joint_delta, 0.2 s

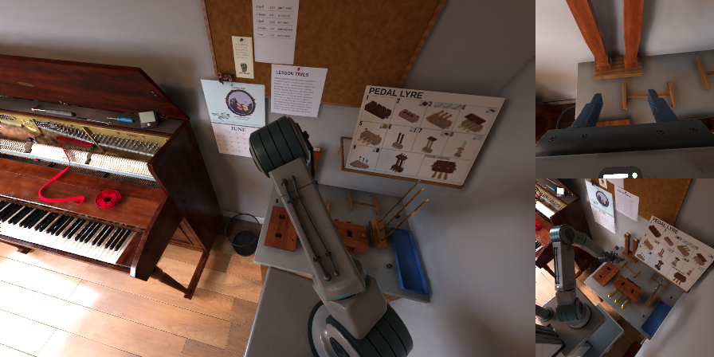R joints -51 51 -33 122 -4 -24 -142, 583 164 207, 66 1 -75, 4 -100 3, 70. Torso joints 593. Base. Camera -2 172 920, 62 18 -76, 28 -96 0

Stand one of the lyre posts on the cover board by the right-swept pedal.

R579447541426415609507498
